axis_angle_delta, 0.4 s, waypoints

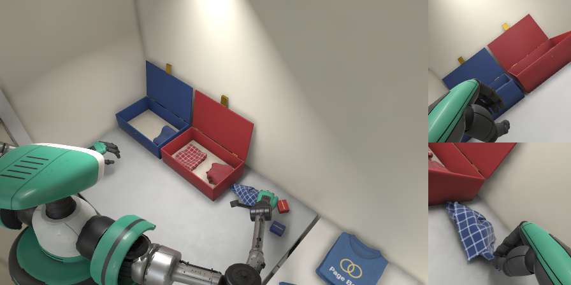R 549 -422 47, 19 3 -98, 97 13 19, 0, tips 13 41 125, 17 51 126, 4 48 126, -12 47 122, -27 49 109. L 449 233 107, 47 -28 -84, -75 37 -54, 20, tips 15 -29 124, 21 -64 126, 4 -65 125, -13 -65 122, -28 -66 109. Base. Camera -188 -598 1205, 61 32 -73, 46 -89 -1

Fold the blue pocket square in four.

right position: -0.2 0.1 0.4; rotation: 0.24 0.86 0.45 0.1; thumb: 0.5 2.5 -1.1; index: 0.2 -1.5 -0.6; middle: 0.1 -0.7 -0.3; ring: 0.0 0.1 0.0; little: 0.0 0.0 0.0
left position: 0.0 0.0 0.0; gripper: 2.1; thumb: 0.0 0.0 0.1; index: 0.0 0.0 0.0; middle: 0.0 0.0 -0.1; ring: 0.0 0.0 0.0; little: 0.0 0.0 0.0
